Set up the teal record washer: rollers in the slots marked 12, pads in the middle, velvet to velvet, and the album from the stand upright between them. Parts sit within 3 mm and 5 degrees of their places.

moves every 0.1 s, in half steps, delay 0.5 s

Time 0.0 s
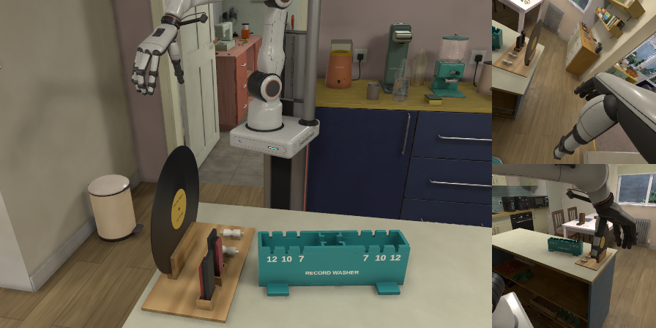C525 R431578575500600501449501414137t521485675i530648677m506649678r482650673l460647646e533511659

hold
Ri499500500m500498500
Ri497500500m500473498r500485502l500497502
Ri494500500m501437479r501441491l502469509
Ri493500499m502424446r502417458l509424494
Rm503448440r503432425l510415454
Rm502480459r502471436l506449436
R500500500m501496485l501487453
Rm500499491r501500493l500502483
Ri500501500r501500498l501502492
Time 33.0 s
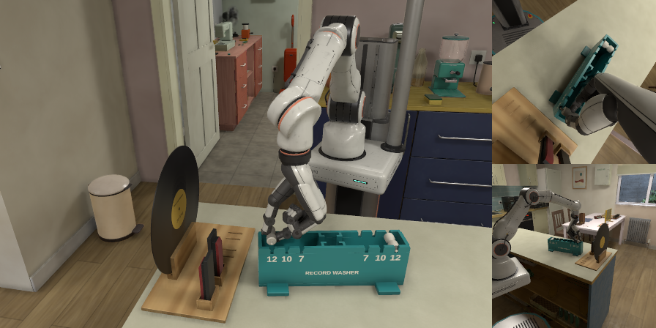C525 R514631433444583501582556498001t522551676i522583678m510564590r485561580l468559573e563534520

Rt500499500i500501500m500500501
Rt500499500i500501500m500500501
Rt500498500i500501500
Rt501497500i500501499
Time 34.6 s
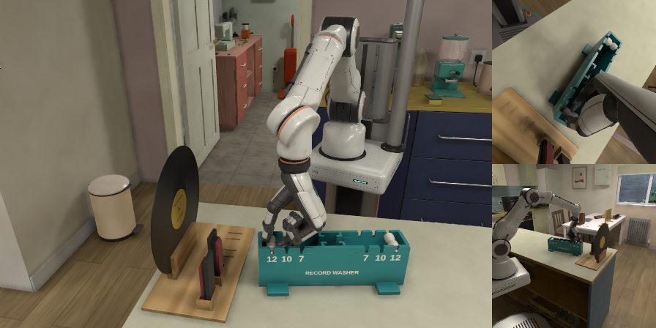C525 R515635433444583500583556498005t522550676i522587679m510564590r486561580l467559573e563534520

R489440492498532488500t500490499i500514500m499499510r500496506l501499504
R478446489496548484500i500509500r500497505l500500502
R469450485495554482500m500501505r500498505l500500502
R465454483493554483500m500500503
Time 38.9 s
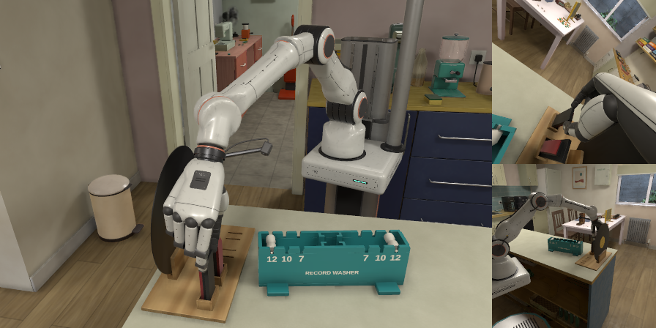C525 R478629411494600502477501403022t522536676i522597678m509562605r486557594l470556584e547540523

R501494502t502527492i503474492m500500495r500500496l501501496
R501484502r500500496
R501468502m500500496r500501496l500501497
R501448502500502500500m500500496r500501496l500501497
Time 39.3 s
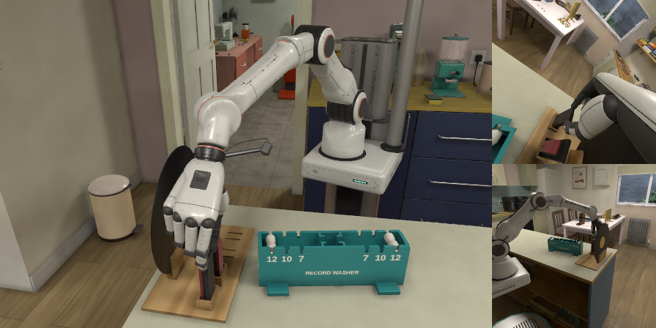C525 R478629412494600502477501403020t521537676i522594678m509562604r486557593l470556584e547540523

R506432503500508500500
R528428510501520497500m500500496r499501496l500501497
R552430515502534495500m500500496l500501497
R572430522501542493500
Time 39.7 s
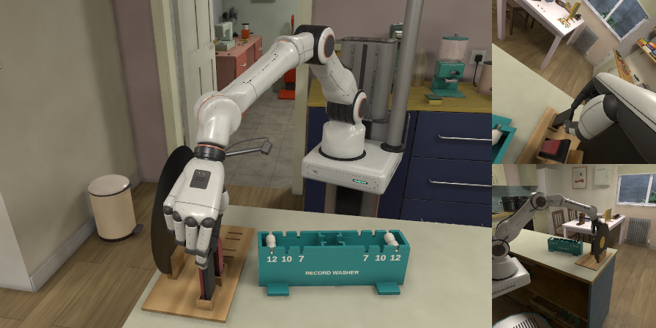C525 R478628411494600502477501403019t522538676i521593678m509562598r486557587l470557578e547539523

R581434524501546493500m500502498r500502498l500501499
R590434526501550493500
R591440528500550496500
R595448528502554499500
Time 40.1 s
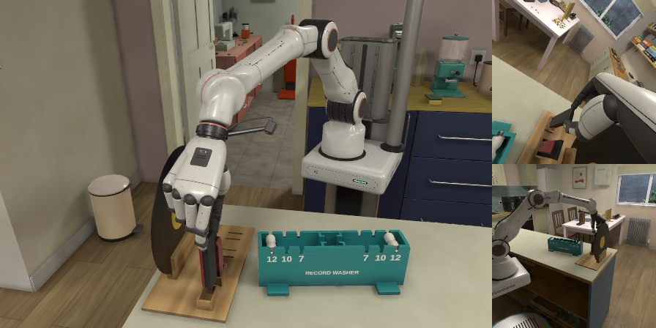C525 R481615412495600503469501405019t522538676i521593678m509562593r486558583l470558575e551535526

R595460528503554501500
R600478525504554503500
R606492526506554503500
R607508524509552504500
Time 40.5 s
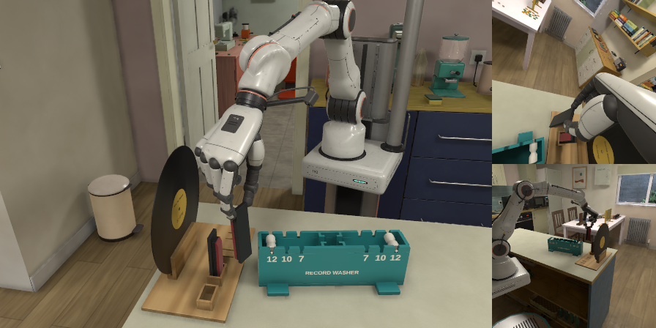C525 R498600416501600502439502421019t522538676i521593678m510564589r486560580l469559573e564523534

R607520521511550503500
R592528518512542500500
R572532515511536499500
R545530512508526498500
